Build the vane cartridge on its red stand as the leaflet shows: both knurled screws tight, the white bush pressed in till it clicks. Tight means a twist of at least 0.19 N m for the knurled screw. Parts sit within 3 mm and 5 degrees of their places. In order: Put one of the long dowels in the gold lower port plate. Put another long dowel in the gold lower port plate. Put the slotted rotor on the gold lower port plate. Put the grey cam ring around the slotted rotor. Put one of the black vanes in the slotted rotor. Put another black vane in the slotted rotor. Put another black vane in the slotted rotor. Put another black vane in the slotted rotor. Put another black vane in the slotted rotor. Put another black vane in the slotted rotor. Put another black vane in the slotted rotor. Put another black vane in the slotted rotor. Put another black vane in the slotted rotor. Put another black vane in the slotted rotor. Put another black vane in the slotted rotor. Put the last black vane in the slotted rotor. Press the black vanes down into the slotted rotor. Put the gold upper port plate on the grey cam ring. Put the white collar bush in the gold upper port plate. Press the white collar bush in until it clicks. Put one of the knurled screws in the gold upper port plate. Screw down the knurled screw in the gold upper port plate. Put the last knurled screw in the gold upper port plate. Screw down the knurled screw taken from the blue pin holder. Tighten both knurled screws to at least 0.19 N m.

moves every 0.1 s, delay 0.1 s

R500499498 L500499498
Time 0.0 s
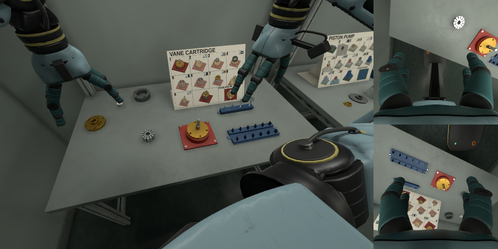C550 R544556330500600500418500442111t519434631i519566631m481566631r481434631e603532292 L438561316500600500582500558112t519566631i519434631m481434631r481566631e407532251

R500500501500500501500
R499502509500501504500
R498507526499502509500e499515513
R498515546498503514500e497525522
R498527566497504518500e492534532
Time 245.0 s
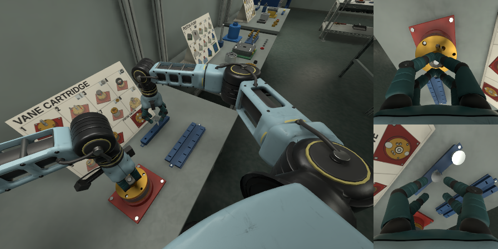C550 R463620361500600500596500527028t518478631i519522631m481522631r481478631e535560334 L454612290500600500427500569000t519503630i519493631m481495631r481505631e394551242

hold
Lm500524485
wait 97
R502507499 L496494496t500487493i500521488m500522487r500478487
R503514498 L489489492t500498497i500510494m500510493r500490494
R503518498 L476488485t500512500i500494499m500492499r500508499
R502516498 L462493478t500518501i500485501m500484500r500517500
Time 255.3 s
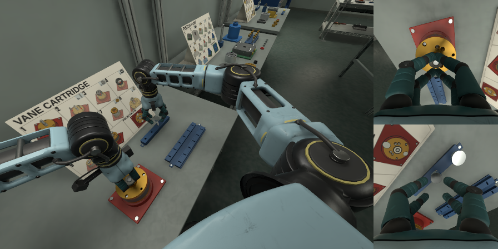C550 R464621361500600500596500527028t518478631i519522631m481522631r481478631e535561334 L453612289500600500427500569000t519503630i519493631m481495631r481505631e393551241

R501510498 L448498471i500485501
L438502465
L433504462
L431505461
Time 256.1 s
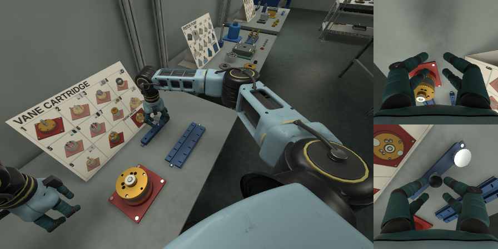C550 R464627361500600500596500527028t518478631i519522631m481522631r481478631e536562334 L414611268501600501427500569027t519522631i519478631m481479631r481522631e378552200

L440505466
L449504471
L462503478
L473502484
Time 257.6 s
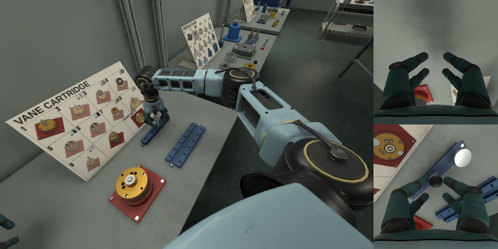C550 R464627361500600500596500527028t518478631i519522631m481522631r481478631e536562334 L385613253500600500427500569027t519522631i519478631m481478631r481522631e382554177

hold
hold
Rt500506500i500495500m500495500r500504501
R501499500
Rt500506500i500495500r500504500
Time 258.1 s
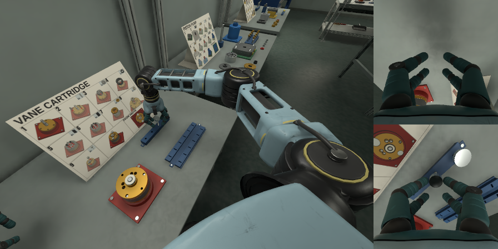C550 R464627361500600500596500527023t518480631i519520631m481521631r481479631e536562334 L386613253500600500427500569027t519522631i519478631m481478631r481522631e382554177

Rt500501500i500499500m500495500r500505500
R501500500i500500499m500495500r500506499
Rr500505500
Rm500495500r500505500
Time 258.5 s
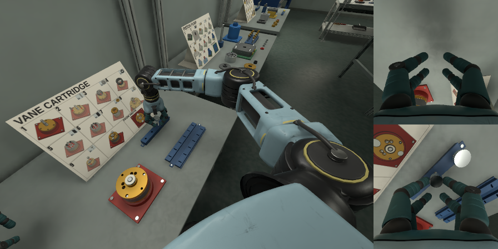C550 R464627361500600500596500527022t518482632i519520631m481515631r481484631e536562334 L386613253500600500427500569027t519522631i519478631m481478631r481522631e382554177

Rm500495500r500504500
Ri500500501r500505500
Rm500495500r500505500
Rm500495500r500505500
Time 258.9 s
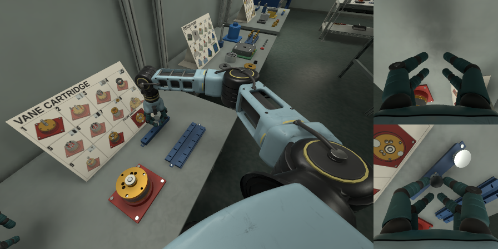C550 R464627361500600500596500527023t518482632i519521631m481510631r481490631e535562334 L386613253500600500427500569027t519522631i519478631m481478631r481522631e382554177

Ri500500499m500495500r500505500
Rt500503499i500495498m500498499r500502499
Rt500507497i500489496m500493496r500507496
Rt500511496i500483495m500488493r500513493
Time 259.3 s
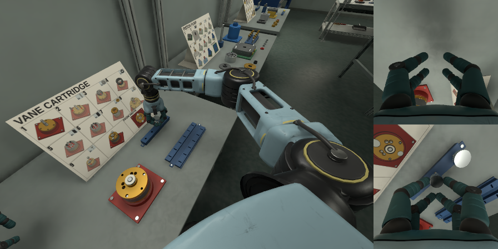C550 R464627361500600500596500527022t518482631i519521631m481507631r481493631e536562334 L386613253500600500427500569027t519522631i519478631m481478631r481522631e382554177

Rt500512496i500482494m500486492r500514492
Rt500511496
hold
R501499499
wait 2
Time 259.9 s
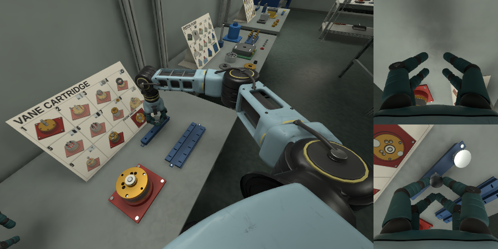C550 R464627361500600500596500527019t518484631i519519631m481505630r481494630e536563334 L386613253500600500427500569027t519522631i519478631m481478631r481522631e382554177

R501491499
R501481498500501500500
R500468496500505500500
R498461490500512500500
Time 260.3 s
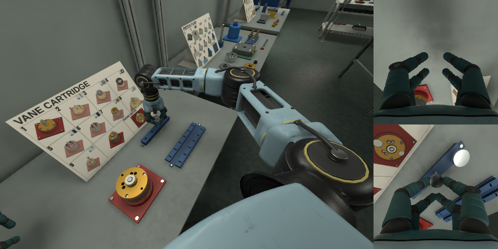C550 R464626361500600500596500527019t518484631i519519631m481505630r481494630e536562334 L386613253500600500427500569027t519522631i519478631m481478631r481522631e382554177

R492463474500523500500
R485470455500533500500
R479477440500540500500
R477481432500543500500
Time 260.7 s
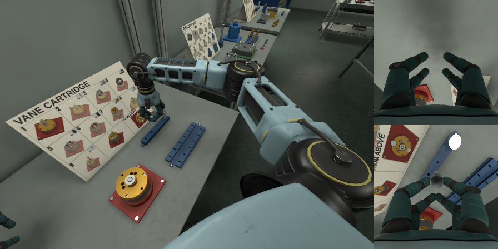C550 R462613354500600500600500506018t518484631i519519631m481505630r481494630e536557335 L386613253500600500427500569027t519522631i519478631m481478631r481522631e382554177

R477483430500544500500
R477484429499545500500
R477485429499545500500
R477485429499545500500
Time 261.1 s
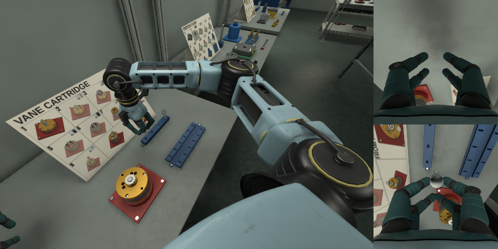C550 R455607335500600501593501462018t518484631i519519631m481505630r481494630e530556334 L386613253500600500427500569027t519522631i519478631m481478631r481522631e382554177

R477486431499544500500
R478487434500542500500
R480491441499537500500
R484496450499531500500
